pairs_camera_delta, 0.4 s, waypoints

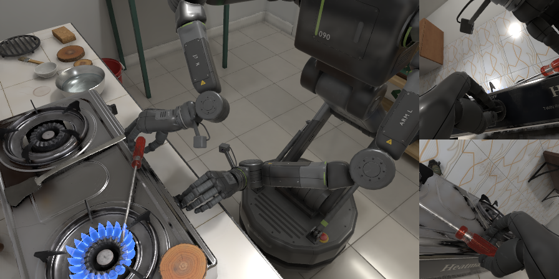R -179 19 821, -49 61 62, -87 -33 -37, 18, tips 15 30 124, 24 63 125, 6 63 125, -10 43 56, -22 41 51. L -61 143 777, -85 51 -16, 6 38 92, 6, tips 13 -36 124, 17 -55 125, 3 -60 126, -13 -51 122, -28 -52 109. Base. Camera 683, -1 -70 -72

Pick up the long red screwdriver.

R: position x=+0 y=+0 z=+0 grip=-15 thumb thumb_x=+3 thumb_y=+24 thumb_z=-8 index index_x=-2 index_y=-11 index_z=-3 middle middle_x=-1 middle_y=-11 middle_z=-4 ring ring_x=+0 ring_y=+0 ring_z=+0 little little_x=+1 little_y=-1 little_z=+1 | L: position x=+0 y=+2 z=+1 rotation rx=+0.7 ry=-0.1 rz=-0.5 grip=-6 thumb thumb_x=+5 thumb_y=-10 thumb_z=-3 index index_x=+1 index_y=+5 index_z=-2 middle middle_x=+0 middle_y=+4 middle_z=-2 ring ring_x=+0 ring_y=+0 ring_z=+0 little little_x=+0 little_y=-1 little_z=+0 | base forward=+0 left=+0 turn_left=+0.0
